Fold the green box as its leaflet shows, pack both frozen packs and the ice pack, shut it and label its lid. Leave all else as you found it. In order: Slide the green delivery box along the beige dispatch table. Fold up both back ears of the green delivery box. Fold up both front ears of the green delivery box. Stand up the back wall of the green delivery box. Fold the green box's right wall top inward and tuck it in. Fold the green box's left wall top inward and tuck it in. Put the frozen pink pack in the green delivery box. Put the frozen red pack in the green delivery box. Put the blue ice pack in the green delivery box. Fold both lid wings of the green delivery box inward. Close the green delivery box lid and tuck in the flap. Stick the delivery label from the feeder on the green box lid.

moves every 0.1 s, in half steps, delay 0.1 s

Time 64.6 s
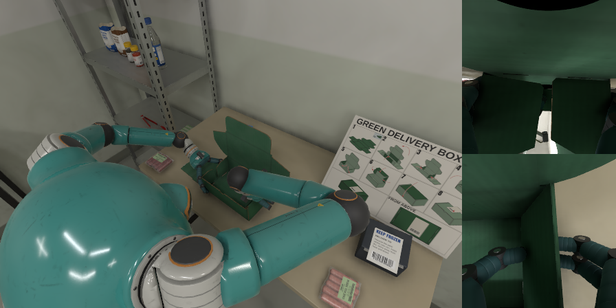C544 R511689380530590533574500432029t500477628i512523629m488523630e549613316 L472690409568544441566500575126t500591636i512430645m488415640e365637425

R499502502t500508497i500492498
Rt500509496m500491497
Rt500509496i500491498m500491497
Rt500509496i500491497m500490497
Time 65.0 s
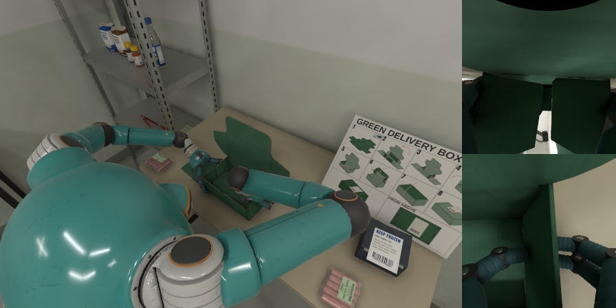C544 R512689380530590532574500432026t500479628i512521630m488522630e549613316 L472690409568544441566500575126t500591636i512430645m488415640e365637425

Rt500509495i500490496m500489496
Rt500510495
Ri500490496
R499500502t500510495m500490496
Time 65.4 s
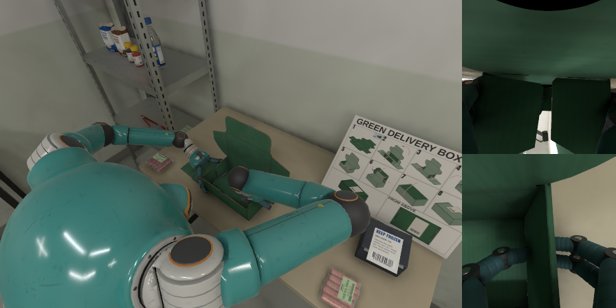C544 R512689380530590532574500432022t500481628i512520629m488520630e549613316 L472690409568544441566500575126t500591636i512430645m488415640e365637425

R500500500i500490496m500489495
R503500499t500511494i500489496m500488496
R503500499t500512493i500489496m500488496
R503500499t500513492i500489496m500488496
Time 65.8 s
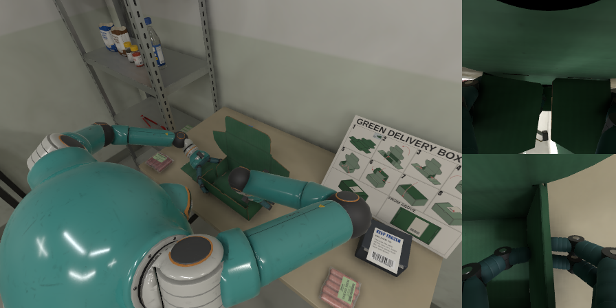C544 R512689380530590533574500432017t500483628i512516629m488517629e550613315 L472690409568544441566500575126t500591636i512430645m488415640e365637425

R503500499t500514492i500489496m500488496
R503500499
R501500498t500514491i500490496m500489496
Rt500514491i500490497m500489496
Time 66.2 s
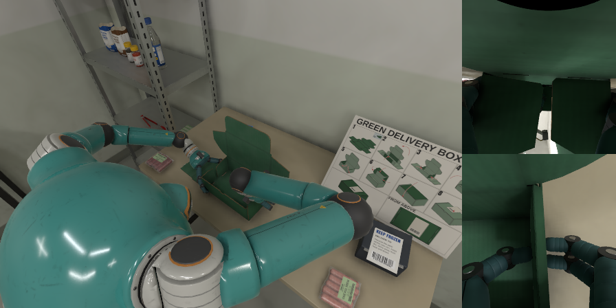C544 R513689379530590533574500433011t500485629i512513628m488514629e550613314 L472690409568544441566500575126t500591636i512430645m488415640e365637425

R500500500t500514490i500489496m500489496
hold
Rt500515490m500489496
hold
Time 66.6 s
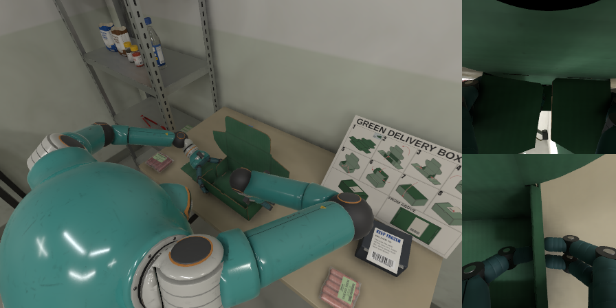C544 R513689379530590532574500432009t500486629i512512629m488512629e550613314 L472690409568544441566500575126t500591636i512430645m488415640e365637425

hold
hold
hold
hold
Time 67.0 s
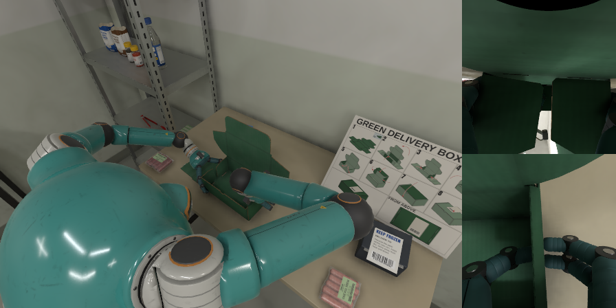C544 R513690379530590532574500432006t500489629i512511629m488512629e550613314 L472690409568544441566500575126t500591636i512430645m488415640e365637425

Rt500511490i500491497m500491496 L501504498491502490500t500497502i500503501
Rt500509492i500493498m500493497 L499504497484502484500t500499500i500501500m500501500
Rt500508493i500494499m500494498 L499508497486502485500t500502499i500499500m500498499
R497504503t500507494i500495499m500495499 L496514499t500503497i500498500m500496497
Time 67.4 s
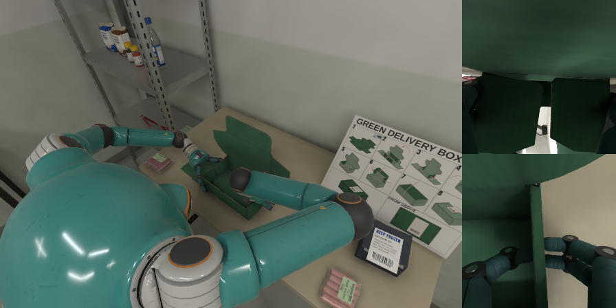C544 R513689379530590532574500432006t500488629i512511629m488512629e550613314 L472689409569540440565500576126t500591636i512429645m488416641e365638424

R497504503t500506494i500496499 L490514503492502493500t500504496i500496500m500495496
R499502504m500496499 L482510511495502496500t500506495i500491498m500493495
R499502502t500506495i500497499 L473498518500502500500t500504497i500483492m500495496
Rt500506495m500497499 L468484525504500506500t500499501i500485491m500498499
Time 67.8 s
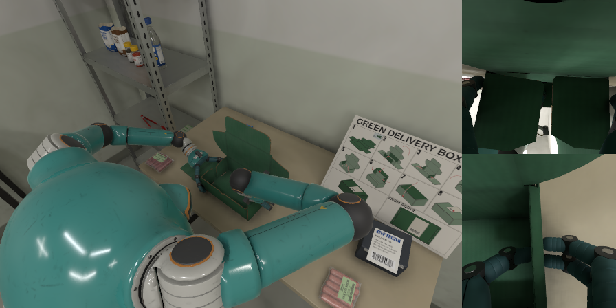C544 R513690379530590532574500432007t500488628i512511629m488511630e550613314 L470690410568543440566500575126t500597631i512422644m488409636e364638424

L474466527512500515500t500495503m500501500
Rt500505496i500498500 L476462526515500518500t500495504i500496497
Rm500498500 L485474518511500512500
R500502500t500507495i500496499m500496499
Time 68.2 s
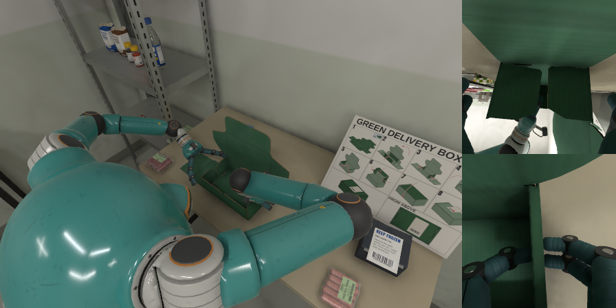C544 R513690379530590532574500432007t500487629i512511630m488511630e550613314 L464683416563555445566500575126t500593634i512410636m488410636e360627428

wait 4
L500500500
R500502500
hold
hold
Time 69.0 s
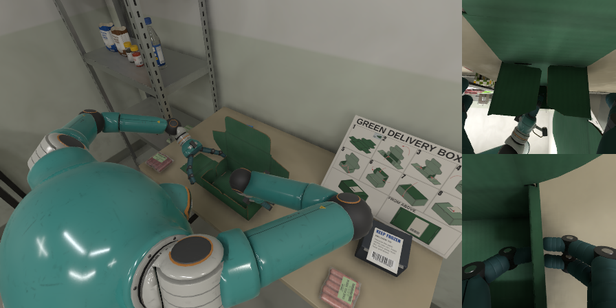C544 R513690379530590532574500432007t500487628i512511629m488511630e550613314 L464683416562556445566500575126t500592635i512409636m488410636e360625428

L478496478498500499500t500489507i500509506m500507505
L456490455497500497500t500486509i500513508m500511508e451480488
L451482445493494496500t500487508i500512508m500511507e440474484
L461474447487488495500t500489505i500511506m500511507
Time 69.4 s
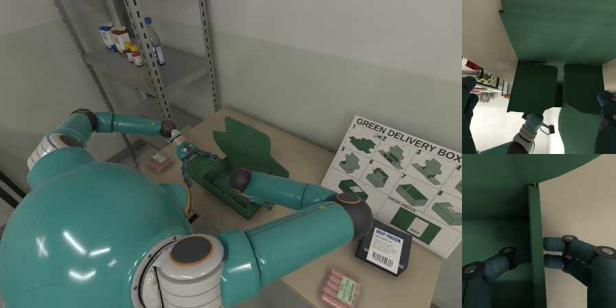C544 R513690379530590532574500432007t500488628i512511629m488511630e550613314 L458681410563554445566500575126t500582642i512418642m488417641e354623427

L474464451482482496500t500491503i500510504m500511505
L488454456480476495500t500493501i500511502m500511503
Rm500497500 L496452456478474497500i500511501m500510501
L502454456475476498500t500497500i500513500m500512500
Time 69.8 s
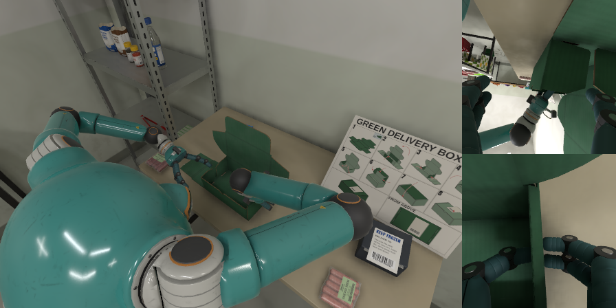C544 R513690379530590532574500432006t500488628i512511629m488511630e550614314 L453673400573545449553509584122t500570646i512431647m488430647e343618423

L512458453475478498500t500494500i500512500m500512500
Rm500496499 L521466450475480498500t500490500i500512500m500512500
L535476446475486500500t500490500i500512500m500512500
L548486447477492500500t500491500i500505500m500511500
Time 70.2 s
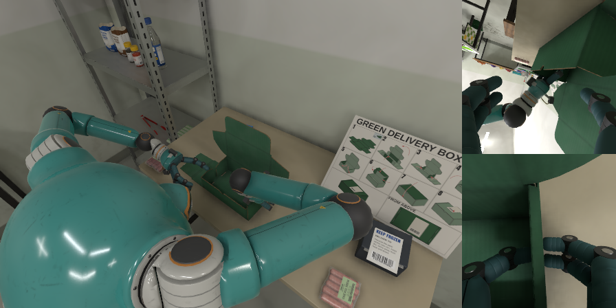C544 R513690379530590532574500432006t500488628i512511629m488511630e550614314 L456664389581536454539525588099t500562646i512447647m488445647e339615421

R500502500 L553492448478494501500t500493500i500505500m500505500
L553496448478496501500t500492500i500503500m500504500
L553498448478498501500t500491500i500503500m500502500
L553498450480498502500t500494501i500508500m500508500
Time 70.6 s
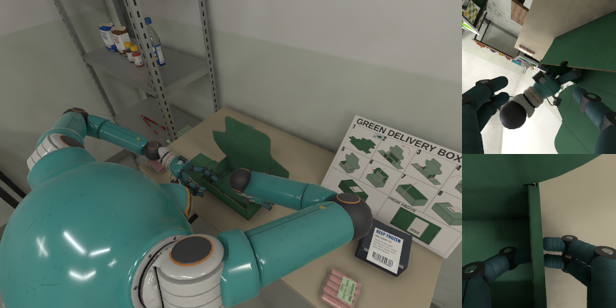C544 R513690379530590532574500432006t500488628i512511629m488511630e550614314 L468662378583528452536540584082t500552646i512453647m488453647e349621425

L552498452482498502500t500500499i500501500m500501500
L549500455485498501500t500497500i500503500m500503500
L548502459487498502500t500499499i500497500m500497500
L544502462489498501500i500498500
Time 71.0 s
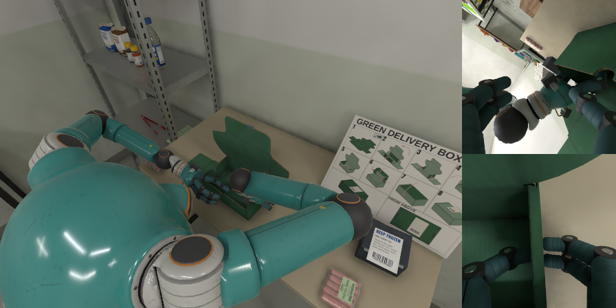C544 R513690379530590532574500432006t500488628i512511629m488511630e550614314 L479662367583523449534551579074t500548646i512456647m488457647e364627429

L543502466492498499500
L543504468492498499500
L542504470494498500500
L541504472494498500500
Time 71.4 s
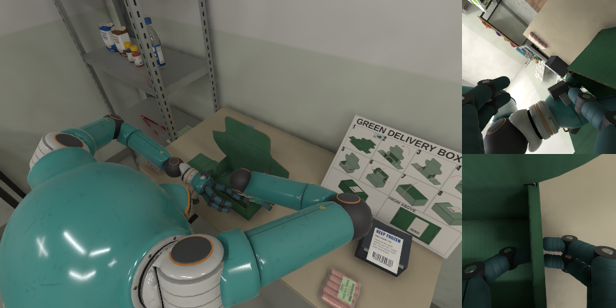C544 R513690379530590532574500432006t500488628i512511629m488511630e550614314 L488663360584519449533556576076t500547645i512455647m488454647e377632429

L539506471496496499500
L537506472496498499500
L525502483
hold
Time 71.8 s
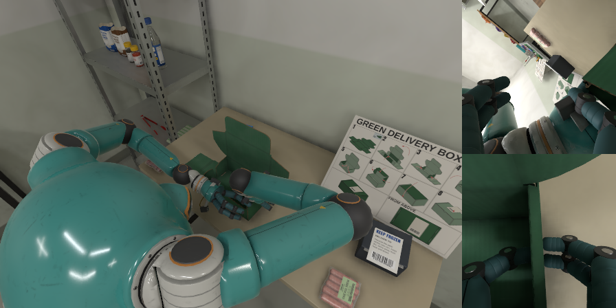C544 R513690379530590532574500432006t500488628i512511629m488511630e550614314 L497663354585517449533559574076t500547645i512455647m488454647e387637427

hold
hold
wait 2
L503508505
L506514508
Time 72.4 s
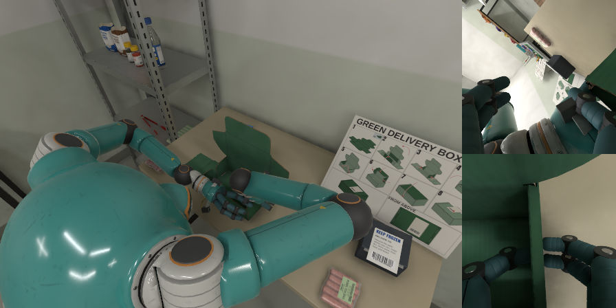C544 R513690379530590532574500432006t500488628i512511629m488511630e550614314 L497663354585517450533558574076t500547645i512455647m488454647e389637427

L506518506
L505518504
L503522503
Rt500505497m500496498 L500526500t500505501
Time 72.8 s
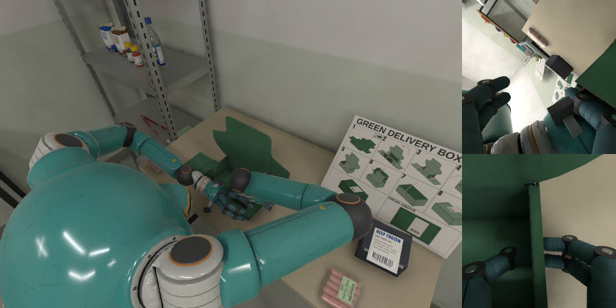C544 R513690379530590532574500432005t500489628i512511629m488511630e550614314 L498666355585516450533557575070t500542645i512455647m488454647e388640425

L498530499t500508501
L498532499494500504500t500511501
L497534497t500515500
L497536497t500518500
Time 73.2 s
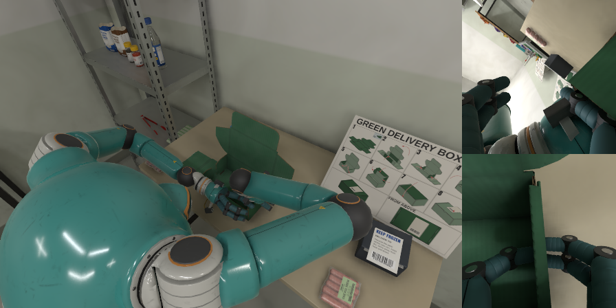C544 R513690379530590532574500432005t500489628i512511630m488511630e550614314 L499667356585516450534555576065t500536645i512455647m488454647e387642424

L494536498t500520500
Lt500523499
Lt500525499
Lt500527498
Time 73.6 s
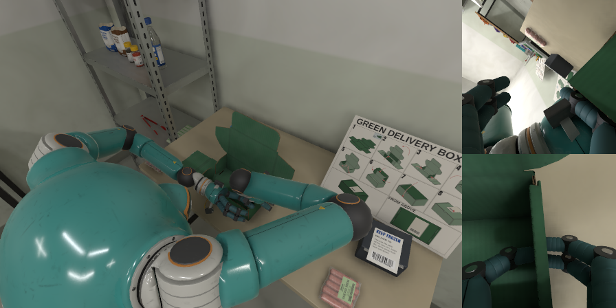C544 R513691379530590532574500432005t500489628i512511630m488511630e550614314 L499667356585516450535554577065t500537645i512455647m488454647e387642424

Lt500529498
Lt500530497
Lt500531497
Lt500531496
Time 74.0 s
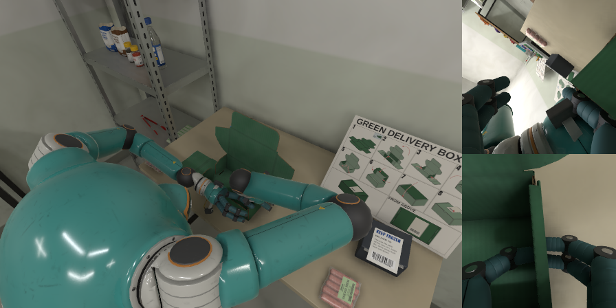C544 R513691379530590532574500432005t500489628i512511630m488511630e550614314 L499667355585516450535553577068t500540645i512455647m488454647e388642424

Lt500532496
L499536504t500535494i500497500m500497500
L500526506t500545490i500488500m500488500
L500516506t500554485i500480500m500481500
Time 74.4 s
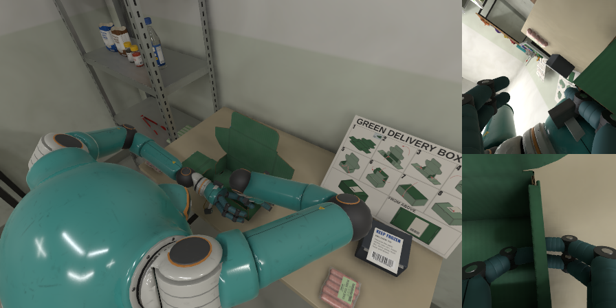C544 R513690379530590532574500432005t500488628i512511630m488511630e550614314 L498666354585516450535553577074t500544646i512453647m488453647e388641425

L501508509t500557481i500476500m500480501
L500504513t500550478i500475495m500475495
L487504521494496506500t500546468i500474488m500473488
Rm500497499 L467504529496496507500t500540466i500480488m500478487
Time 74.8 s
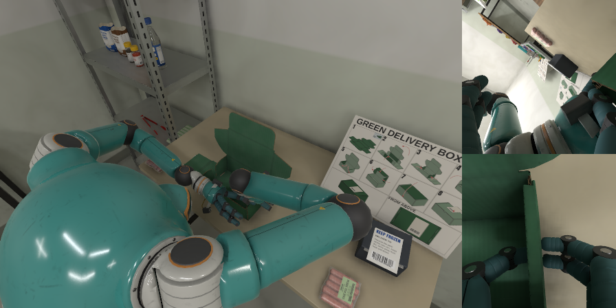C544 R513690379530590533574500433006t500487629i512509629m488510630e550614314 L497663353584516449536555575126t500577643i512424645m488425645e389638427

Rm500499500 L455506540499498508500t500533470
Rm500498499 L449510544501498509500t500525476
Rt500513492i500494498 L446508547504496508500t500521480
Ri500495498m500499499 L442506552506494506500t500520483
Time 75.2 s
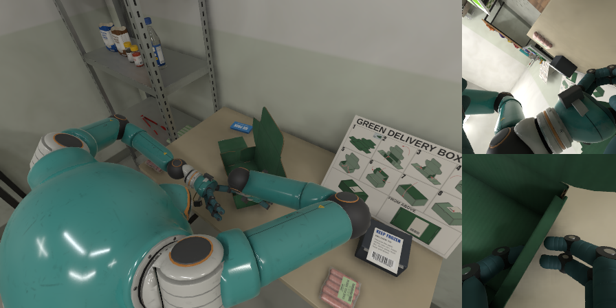C544 R512690380529590533573501432016t500478633i512514631m488507628e550614315 L487661358582519446538553576126t500593630i512407634m488408634e378632429

L442506558511492506500t500519484
Ri500492497 L444502546513498505500t500504498m500499500
Rt500505497m500494497 L449502544516500501500t500496505
Ri500498500m500491496 L451504545515502499500t500494507
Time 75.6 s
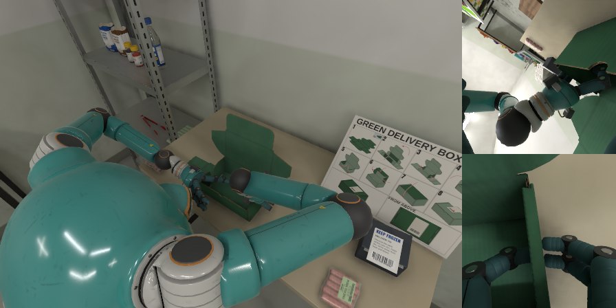C544 R513690379530590532574500432005t500489628i512511630m488511630e550614314 L477661369583525450535546581126t500602626i512407634m488407634e366625430

R500502500 L450506547515502499500t500493506
L449506546517502499500
L450504547517502499500t500498501
L450504547515502499500
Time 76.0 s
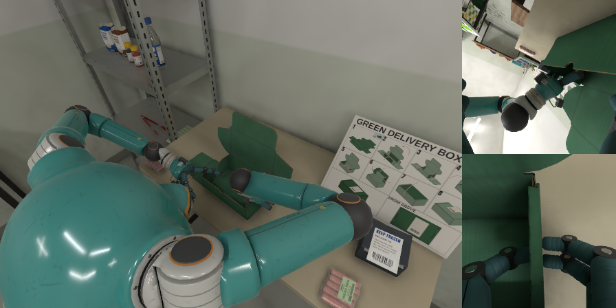C544 R513690379530590533574500433005t500488628i512511631m488510630e550613314 L466662379582531452537535586126t500595632i512407634m488407634e352619427

L452508547515504499500
L454512548517506499500e452490473
L462520550522510499500
L472530552522514499500
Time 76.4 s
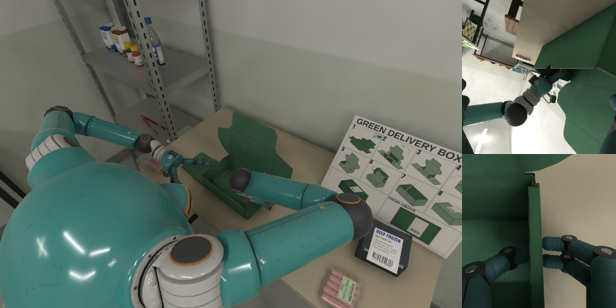C544 R513690379530590533574500433005t500488628i512511631m488510630e550613314 L455664389581536454540523589126t500594632i512407634m488407634e340615421

L486536548521520501500
L493540544520522503500
R500500500 L500544542520522505500
L505544540518524504500
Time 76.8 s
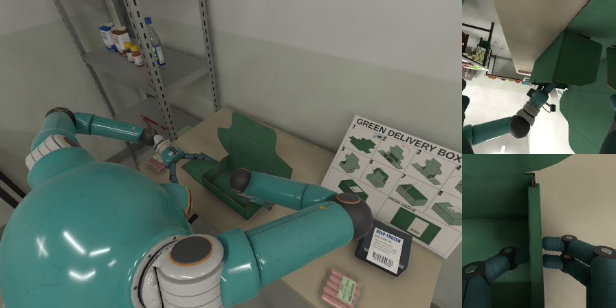C544 R513690379530590532574500432005t500488628i512511631m488510630e550613314 L452672400574544449553510584126t500594632i512407634m488407634e340617421

L513542542518524502500
L522538548515522501500
L535530548508518501500
Rt500505498i500497498m500493495 L545522543501514498500
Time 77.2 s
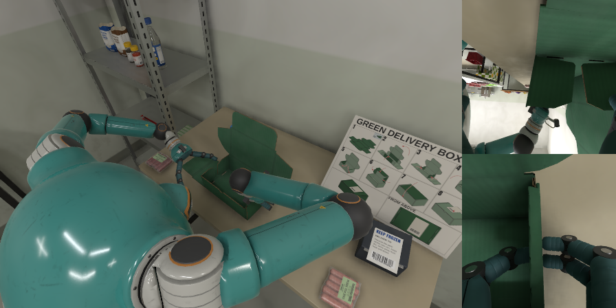C544 R513690379530590532574500432005t500488628i512511631m488510630e550613314 L456681409564551442567501574126t500594632i512407634m488407634e349623425

L548516533496512494500
L545512517492508491500
L539508496491502490500
L531508483489500490500
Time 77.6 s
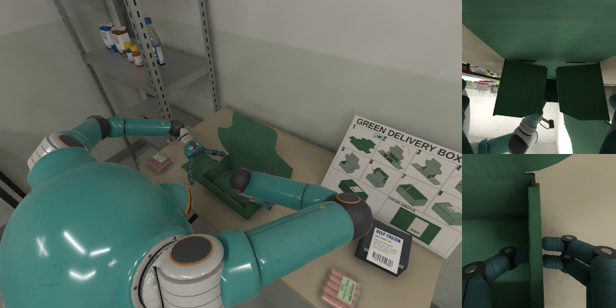C544 R513690379530590532574500433005t500488628i512510630m488510629e550613314 L466684415561545435573500569126t500594632i512407634m488407634e363631427

L527506477487500487500
L522506478487500487500
L513504486t500499501
hold
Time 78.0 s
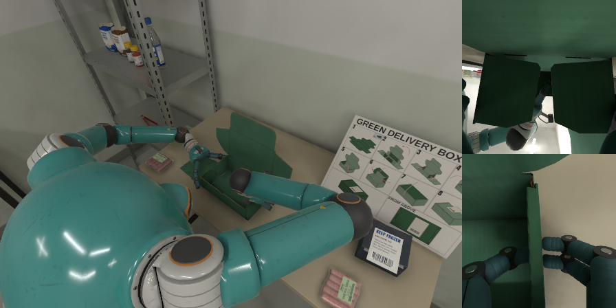C544 R513690379530590532574500433005t500488628i512510630m488510629e550613314 L471684410565534432573500569126t500595632i512407634m488407634e368638424

hold
hold
Li500505504m500504503
hold
Lt500499500i500504503
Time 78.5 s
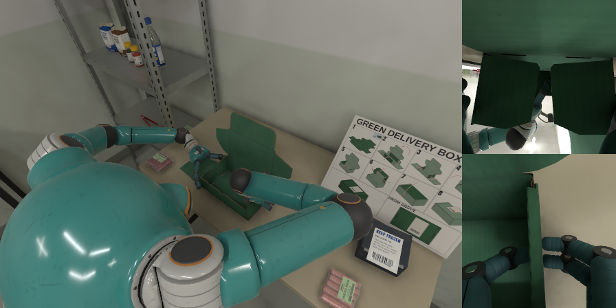C544 R513690379530590532574500433005t500488628i512510630m488510629e550613314 L471684410565534432572500569126t500595632i512409636m488408636e368639424

Li500507504m500507504
Lt500500501i500507504m500507505
Lt500501499m500506504
Lt500501499i500504503m500505503
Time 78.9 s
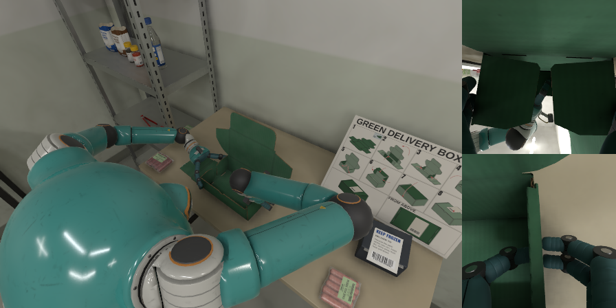C544 R513690379530590532574500433005t500488628i512510630m488510629e550613314 L471684410565534432572500569126t500596632i512416640m488415640e368639424

Rt500504499m500492495 Li500503502m500501500
Li500503502
Li500504503
Li500504503m500499500
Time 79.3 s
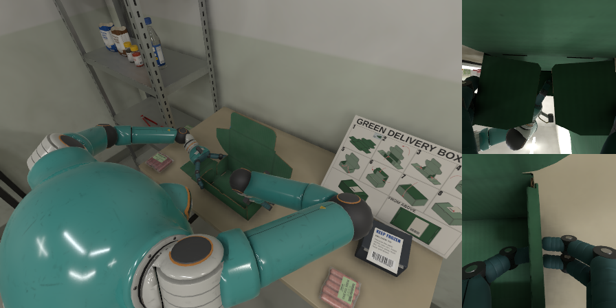C544 R513690379530590533574500433005t500488629i512510630m488510629e550613314 L471684410565534432573500569126t500596631i512420643m488416641e368639424

Li500505503
Li500502501
Lt500496503i500505502m500504502
hold
Lt500495504i500505502m500505502
Li500505502m500503501
hold
